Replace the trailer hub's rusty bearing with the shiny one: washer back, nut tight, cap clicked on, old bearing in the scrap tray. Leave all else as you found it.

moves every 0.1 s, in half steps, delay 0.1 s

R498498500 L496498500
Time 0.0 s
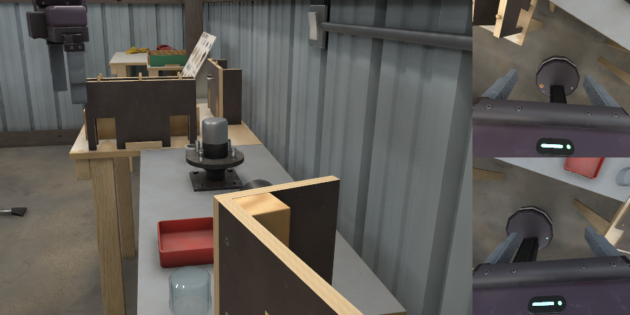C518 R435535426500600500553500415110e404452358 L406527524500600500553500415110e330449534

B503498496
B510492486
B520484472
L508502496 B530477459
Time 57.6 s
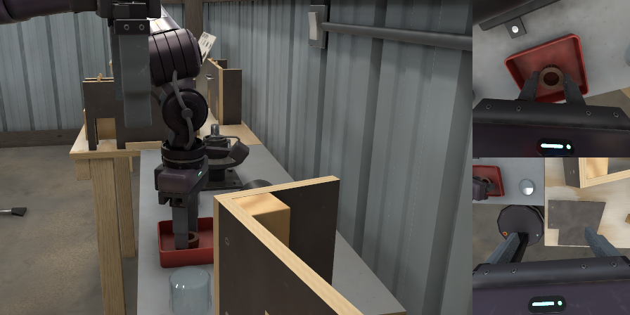C518 R475526356500600500531500405110e409448317 L479593419500600500478500402040e447493479

hold
hold
hold
hold
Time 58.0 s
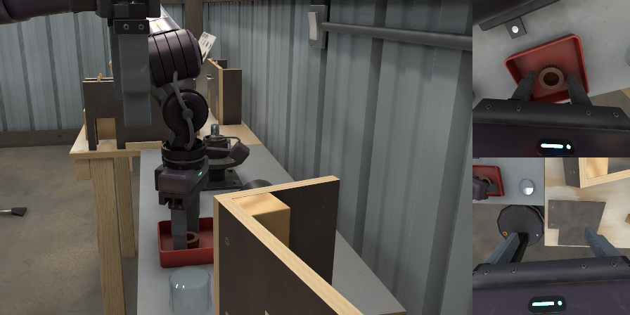C518 R475526356500600500531500405110e409448317 L480593419500600500478500402053e447493479

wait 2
L498480500e498484496
L500462504500502500503
L507458526
L518464551500504500500
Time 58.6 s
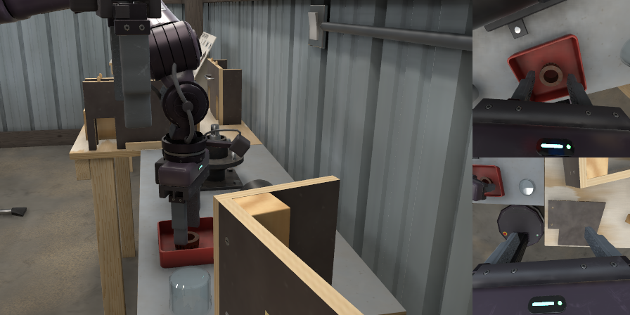C518 R475526356500600500531500405110e409448317 L480588420500600500477500403053e446489481

L529472573
L533480583500502500503
L536486587500502500503
L535490585500502500500e490488538
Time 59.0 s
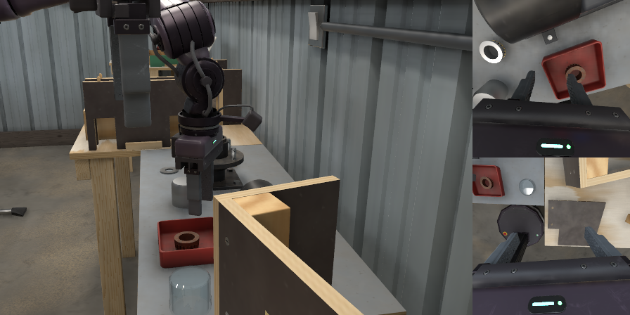C518 R475525356500600500531500405110e409448317 L487583436500600500475500403056e444485492

L531496579500502500500e491492530
L527500569500504500500e493498524
L522506557e497504516
L518510545500502498500
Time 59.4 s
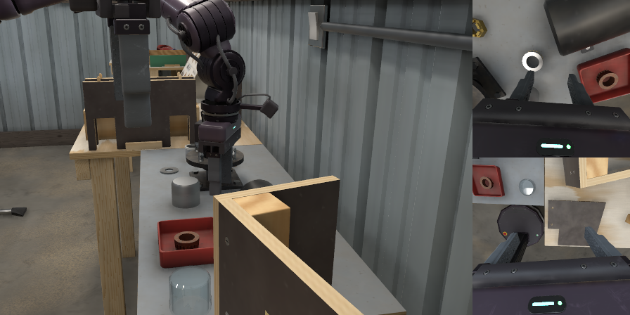C518 R475526356500600500531500405110e409448317 L494582452499600500473500404056e442484499

L509516528
L503516514
L500510506
hold
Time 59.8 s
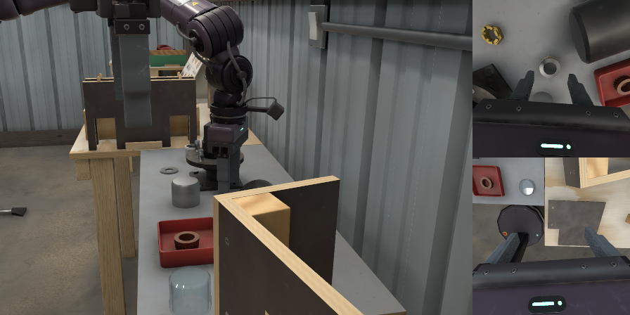C518 R475526356500600500531500405110e409448317 L497586457500600500473500404056e442486500

hold
L496498500
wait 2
L498512502
L500526502
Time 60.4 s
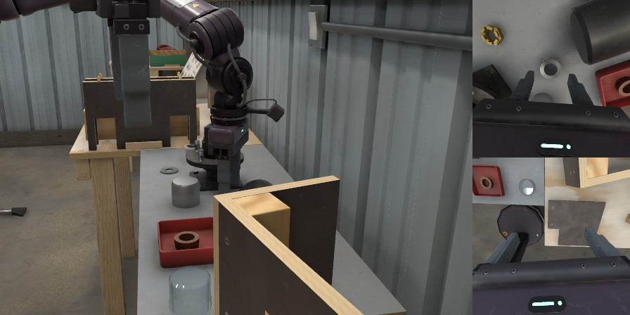C518 R475526356500600500531500405110e409448317 L497586457500600500473500404056e443486500

L500532502
L500530502
L498522502
L498510502500500500500
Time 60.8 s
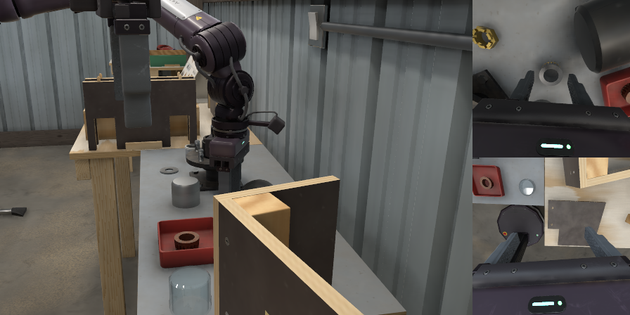C518 R475526356500600500531500405110e409448317 L497593457500600500473500404056e444491499

L498502502
hold
L498498502500500500472
L498500502
hold
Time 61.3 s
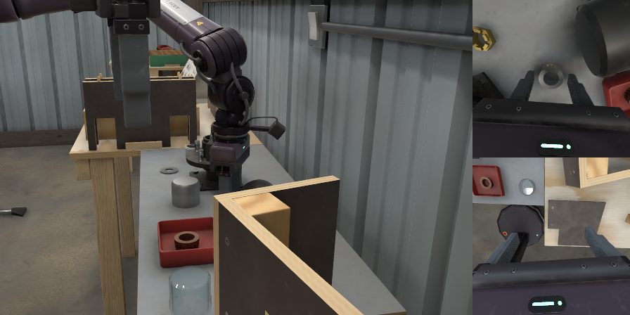C518 R475526356500600500531500405110e409448317 L497594457500600500473500404056e444491499

hold
hold
hold
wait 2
L496482502500502500500
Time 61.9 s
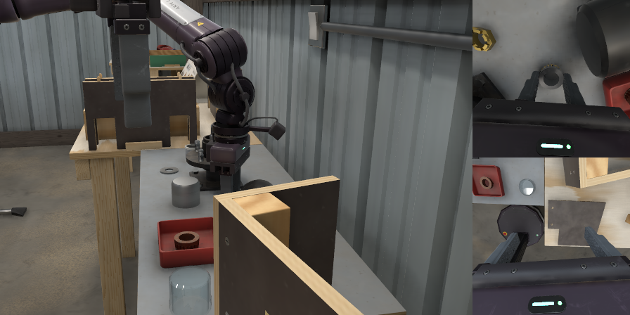C518 R475526356500600500531500405110e409448317 L497594457500600500473500404039e444491499

L496464504
L496446512500502500500e490462506
L493434522500504500500e485456515
L488424539500504500500e477456531
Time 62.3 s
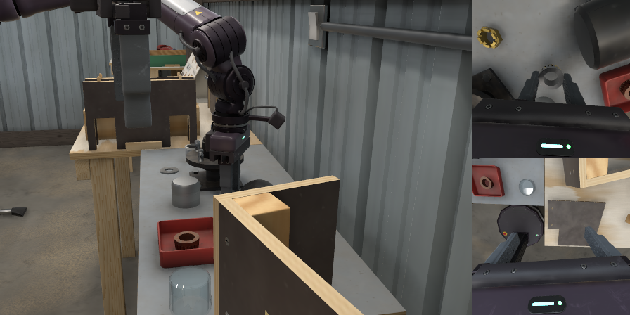C518 R475526356500600500531500405110e409448317 L497586459500600500471500404039e441484501

L484422555500504500500e470456541
L483426567e466458543
L481434573500502500500
L479440579500504500500
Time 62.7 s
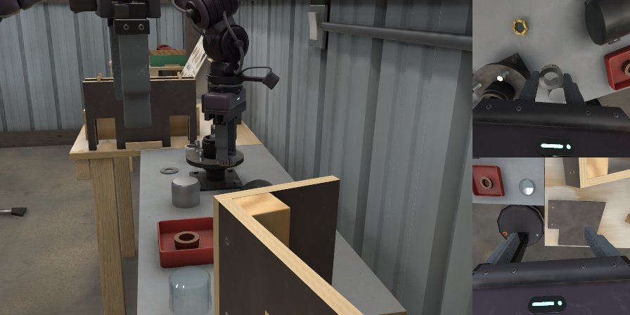C518 R475525356500600500531500405110e409448317 L494569471500600500468500405039e433474512

L479446581
L481456577500504502500
L483468569e469482525
L484480557502504500500
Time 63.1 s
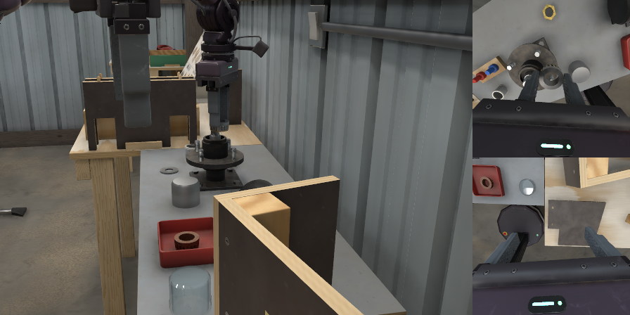C518 R475525356500600500531500405110e409448317 L490559488500600499466499406039e424469522

L486488547
L491500530
L495508516500500500500
hold
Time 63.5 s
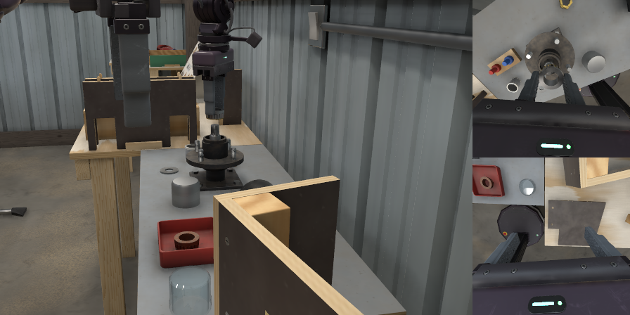C518 R475525356500600500531500405110e409448317 L488557497500600500464500407039e421469525

L498502502
hold
hold
hold
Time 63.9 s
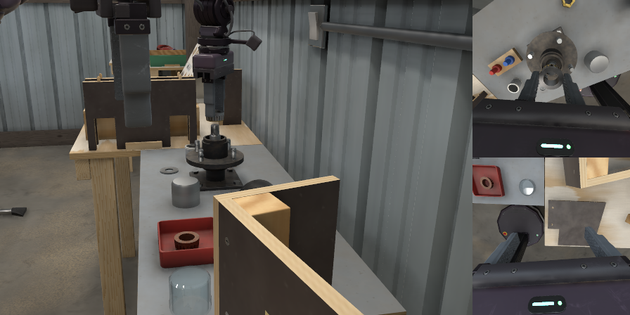C518 R475525356500600500531500405110e409448317 L488558498500600500464500407039e421469525

hold
L498498498
hold
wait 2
L496508500
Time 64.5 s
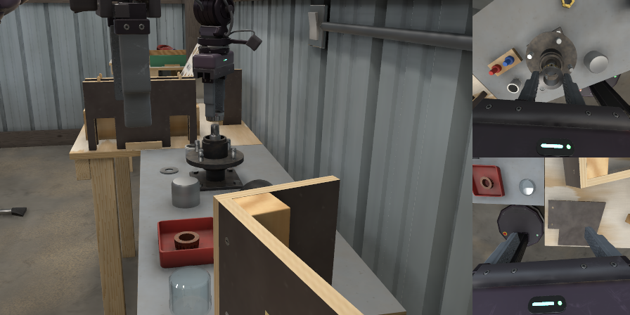C518 R475525356500600500531500405110e409448317 L488558497500600500464500407039e421469525

L496518500
L498534500
L498544500
L498542500
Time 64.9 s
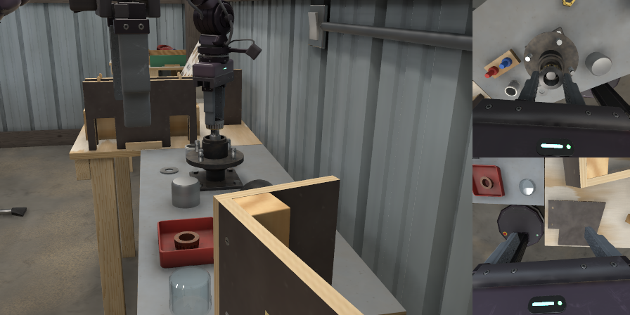C518 R475525356500600500531500405110e409448317 L488565497500600500464500407039e422473526

L498532500
L496518500
L496506500500500500516
L498502500
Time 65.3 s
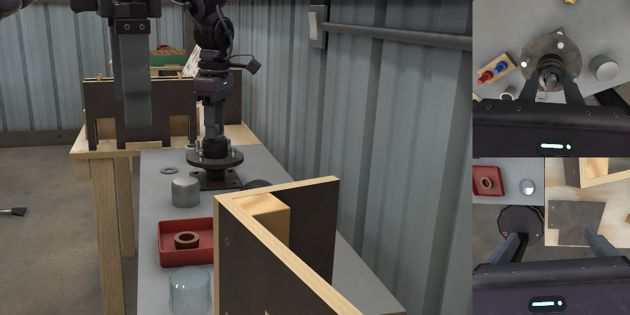C518 R475525356500600500531500405110e409448317 L488570497500600500464500407039e423475526

hold
hold
hold
hold
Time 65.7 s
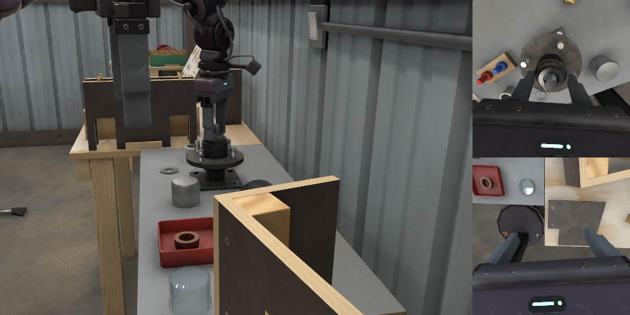C518 R475526356500600500531500405110e409448317 L488571497500600500464500407055e424475526

hold
hold
L496478500500502498500e498486494
L494462502500504498503
L478464511500504500500
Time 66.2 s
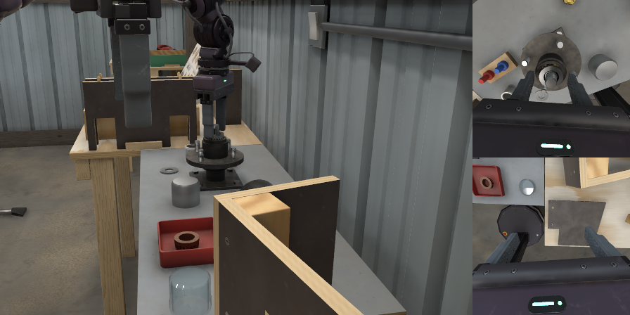C518 R475526356500600500531500405110e409448317 L488567497501600500463500407055e422473526

L461480522500504502500
L443512534500504500500
L432540541498504500500
L430556541498504500500
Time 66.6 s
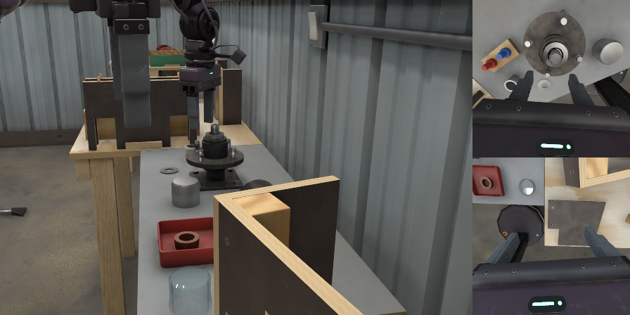C518 R475525356500600500531500405110e409448317 L476568504500600500460500408058e413474535

L434562539500504500500e458544546
L439560534
L447554528500504500500e463538532
L459546522500506500500e473540523
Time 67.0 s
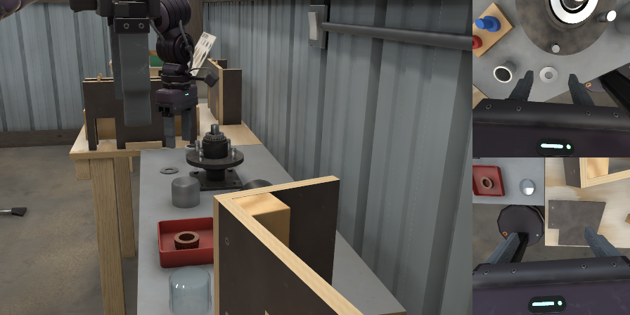C518 R475525356500600500530500405110e409448317 L463582512500600500457500410058e403483544

L469540517e481534517
L480532511e492522508
L492522504e500516504
L498510500
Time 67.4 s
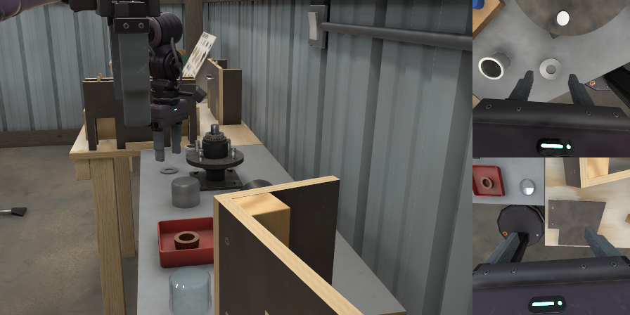C518 R475525356500600500530500405110e410448317 L459589514500600499456500410058e400489546

hold
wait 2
L496500500
L498502500
L498512500e506512500
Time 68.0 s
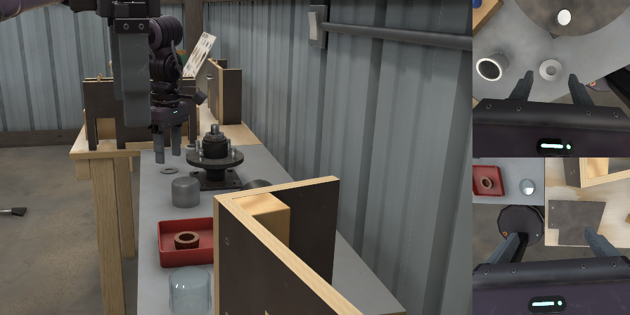C518 R475525356500600500531500405110e410448317 L459590514500600500456500410058e400489546

L498522500e508522500
L498528500e508518500
L500526500e514514495
L498518498
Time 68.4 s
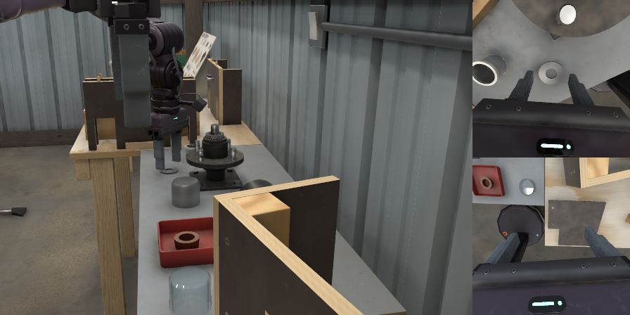C518 R475525356500600500531500405110e410448317 L459595514500600500456500410058e401493546

L498510498
hold
hold
L498498500500502500474
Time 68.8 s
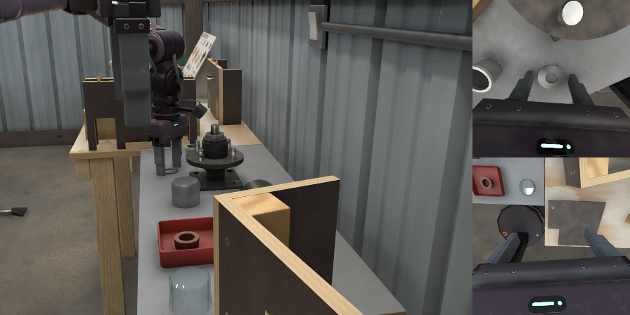C518 R475525356500600500531500405110e410448317 L459597514500600500456500410058e402494546

hold
hold
hold
L498500498
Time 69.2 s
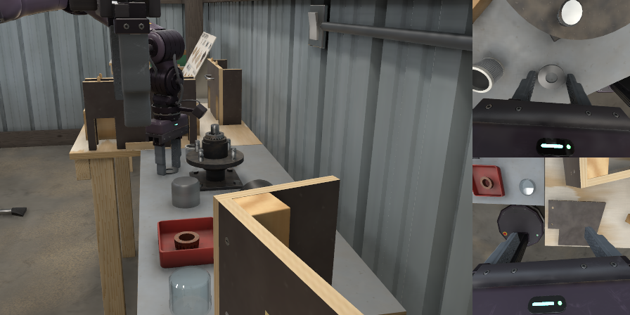C518 R475525356500600500531500405110e410448317 L459597514500600500455500411041e402494546

hold
hold
hold
L498484500500494500500
L500468500500490500500
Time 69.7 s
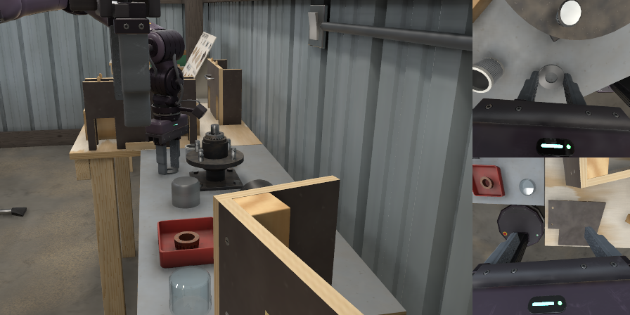C518 R475525356500600500531500405110e410448317 L459596514500600500457500410041e401494547

L506450496500490500500
L512436492500490500500
L521426485502490500500
L533422477502492500500e529466481
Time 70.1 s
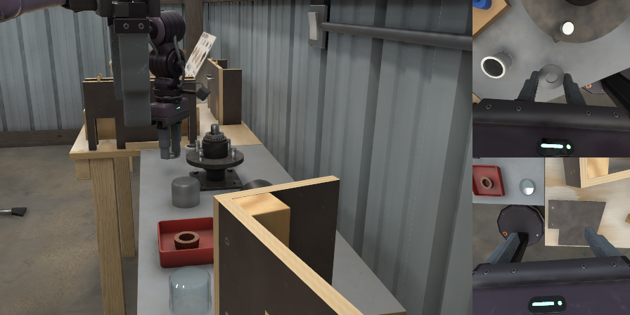C518 R474525356500600500531500405110e410448317 L462583513500600500464500407041e401490546

L543422472500492500500e539460472
L549428470500490500500e545450464
L553434466500490500500e550448456
L557440464500490500500e550448450
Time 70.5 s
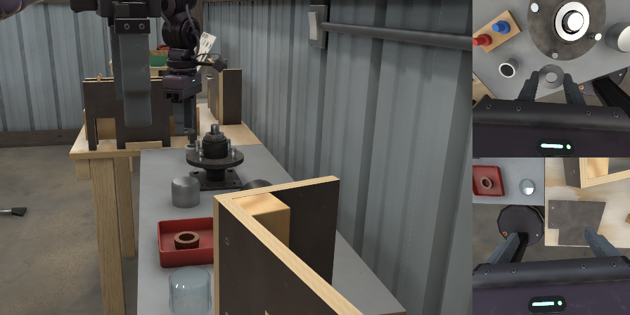C518 R475525356500600500531500405110e410448317 L473567506500600500471500404041e410479539

L555452466500490500500e550460448
L551464468500490500500e546478454
L543482472500492498500e541492462
L533498481500492498500
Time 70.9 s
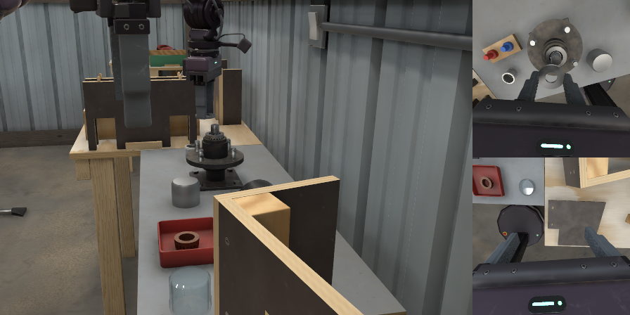C518 R475526356500600500531500405110e409448317 L485560499500600500478500403041e419473529

L520510489
L506514496
L498510500
hold
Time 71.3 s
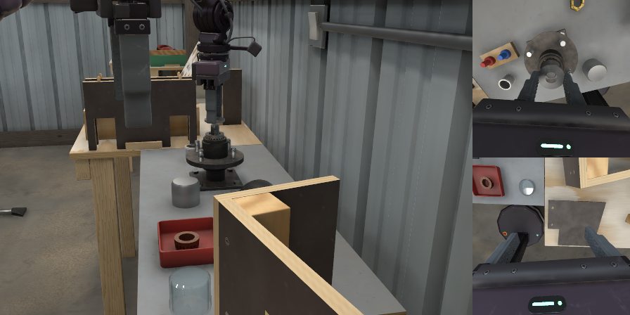C518 R475526356500600500531500405110e409448317 L488562497500600500480500402041e422475527

L498498500
hold
hold
hold
L498502500
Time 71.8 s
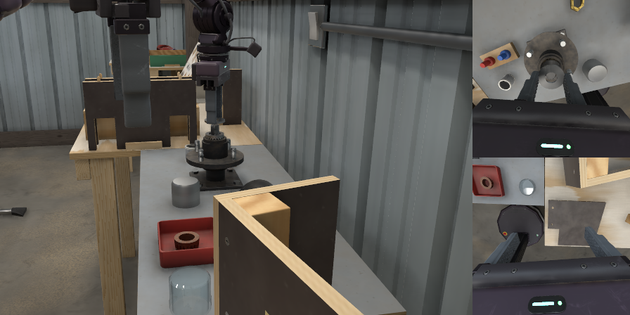C518 R475526356500600500531500405110e409448317 L488562497500600500480500402041e422475527

L496506502
L496508502
L496508500
L498508500
